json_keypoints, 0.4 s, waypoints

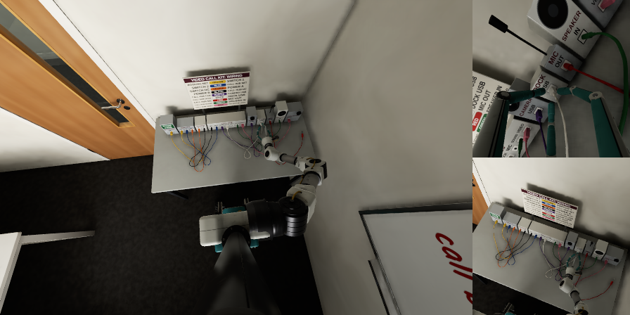R 714 -313 55, 97 0 -25, -25 0 -97, 30, tips 0 -21 199, 18 11 199, -18 11 199. Base. Camera 33 -16 1203, 36 -4 -93, -13 -99 0
{"arm": {"points": [597.8, -312.9, 85.3, 720.2, -312.8, 79.2, 707.8, -312.7, 31.3], "thumb": [0.0, -20.8, 199.5], "index": [18.3, 10.6, 199.2], "middle": [-18.5, 10.9, 199.4]}, "base": [0.0, 0.0, 0.000]}

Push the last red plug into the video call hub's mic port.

{"arm": {"points": [554.8, -383.1, 96.6, 677.0, -385.4, 88.0, 663.8, -384.9, 40.8], "thumb": [0.0, -20.8, 199.8], "index": [18.7, 11.1, 199.6], "middle": [-17.9, 10.7, 199.3]}}
